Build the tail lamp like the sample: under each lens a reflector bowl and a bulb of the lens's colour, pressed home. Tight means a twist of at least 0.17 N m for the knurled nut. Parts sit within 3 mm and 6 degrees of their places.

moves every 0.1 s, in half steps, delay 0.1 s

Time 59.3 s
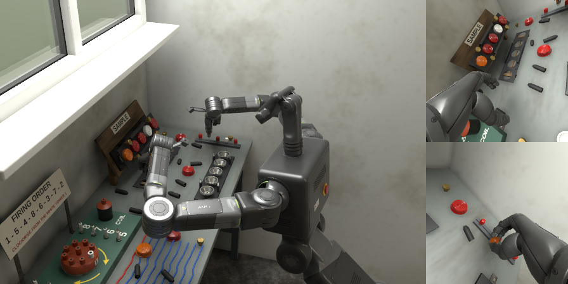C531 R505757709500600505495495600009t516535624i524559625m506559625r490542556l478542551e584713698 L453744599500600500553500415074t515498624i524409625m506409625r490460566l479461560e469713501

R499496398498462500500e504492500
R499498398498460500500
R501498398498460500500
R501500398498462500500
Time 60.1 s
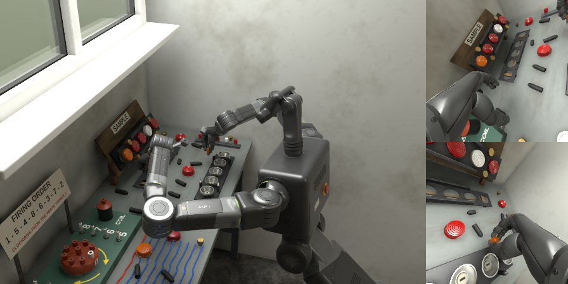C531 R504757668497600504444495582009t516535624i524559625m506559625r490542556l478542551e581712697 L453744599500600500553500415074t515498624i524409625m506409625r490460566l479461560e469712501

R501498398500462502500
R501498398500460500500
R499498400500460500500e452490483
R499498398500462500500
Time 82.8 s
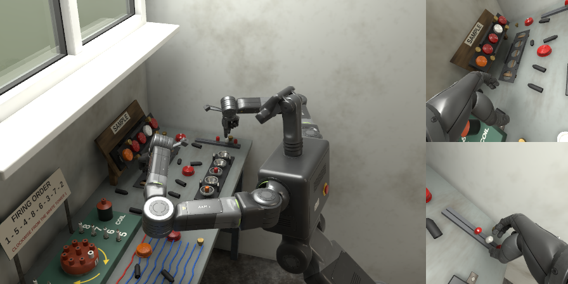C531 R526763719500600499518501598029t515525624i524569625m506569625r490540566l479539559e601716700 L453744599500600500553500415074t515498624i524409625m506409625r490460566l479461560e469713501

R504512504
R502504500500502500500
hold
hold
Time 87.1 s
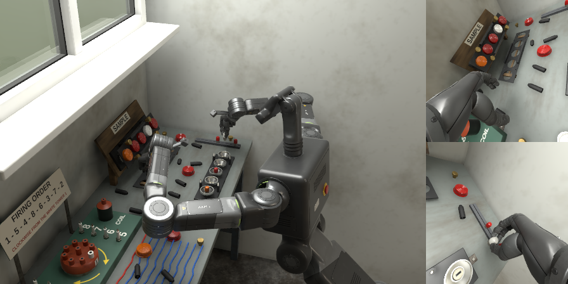C531 R524758706499600504471496596010t515533624i524559625m506557625r490543556l478542551e608715699 L453744599500600500553500415074t515498624i524409625m506409625r490460566l479461560e468713501

R493496450498462500500t501518494i498490496
R492496448498460500500
R492496448500460500500
R492498448500462500500m500491496
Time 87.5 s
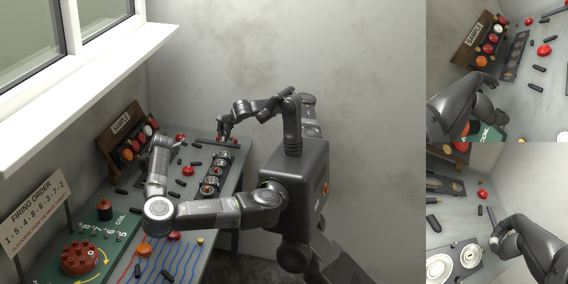C531 R522757696498600503446496584009t515533624i524559625m505557625r490543556l478542551e611715699 L453744599500600500553500415074t515498624i524409625m506409625r490460566l479461560e468713501

R494498448498462500500
R493498450498462500500
R493498450500462502500
R492500448500460502500t502519493
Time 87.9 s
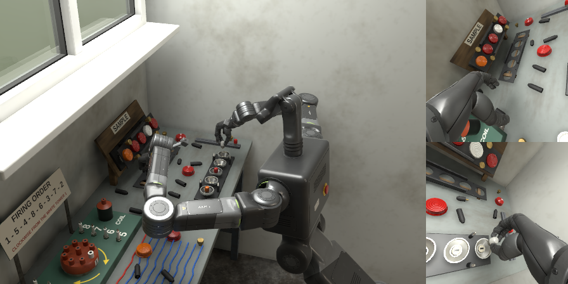C531 R520757686498600503426497567009t514533624i524559625m505557625r490543556l478542551e613715699 L453744599500600500553500415074t515498624i524409625m506409625r490460566l479461560e468713501

R491500450500462500500e502496500
R491502450500462500500e500494500
R491502450498462502500t502520493i498489496
R493512454498464502500t502521493m500490496
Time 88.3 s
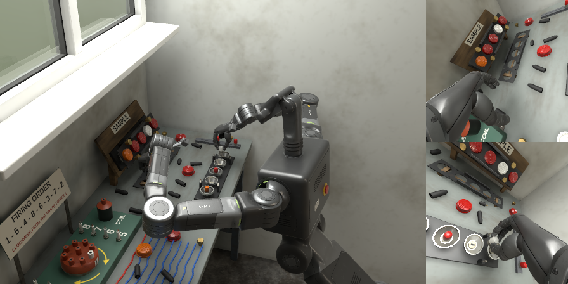C531 R519758675497600502410496544009t515534623i524559625m505557625r490543556l478542551e614715699 L453744599500600500553500415074t515498624i524409625m506409625r490460566l479461560e469712501

R495524462500468500500t502521492i497488496m500490495
R499532476500478500500
R500528488
R502520496
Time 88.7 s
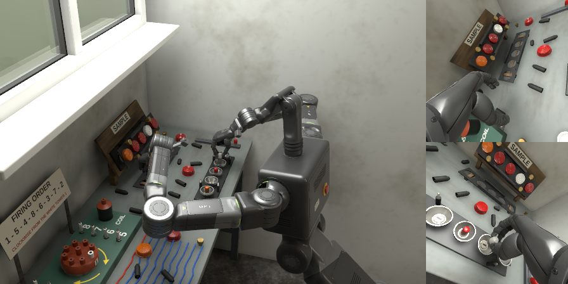C531 R518763669496600501403496526009t515534624i524559625m505556625r490543556l478542551e614716699 L453744599500600500553500415074t515498624i524409625m506409625r490460566l479461560e469713501

hold
hold
hold
R502504500500490502500
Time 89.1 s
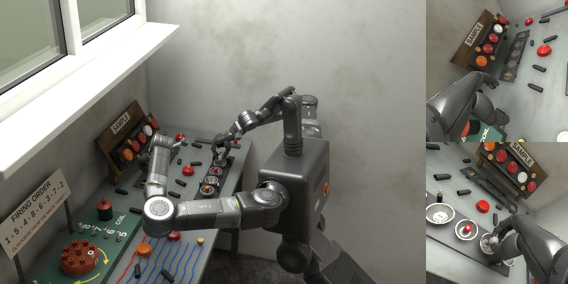C531 R518765669496600501404496526009t515534624i524559625m505556625r490543556l478542551e614717699 L453744599500600500553500415074t515498624i524409625m506409625r490460566l479461560e469712501

R502510500500480504500
R504512500500480504500
R502508498
R502508498500510502500
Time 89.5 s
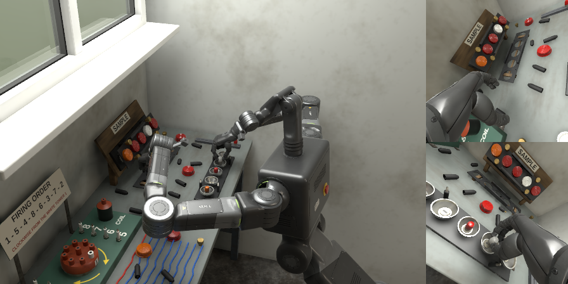C531 R518767669494600500401494515009t515534624i524559625m505556625r490543556l478542551e617717698 L453744599500600500553500415074t515498624i524409625m506409625r490460566l479461560e469712501

R500508496500526500500
R502506496500534500500
R502508498500532500500
R502508498500510500500
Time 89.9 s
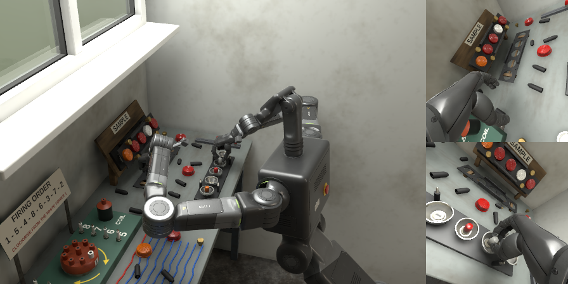C531 R518768669493600501405493532009t515534623i524559625m505557625r490543556l478542551e615718698 L453744599500600500553500415074t515498624i524409625m506409625r490460566l479461560e469712501

R502508498500484500500
R502508500500470498500
R504510500500470498500
R502508498500490498500
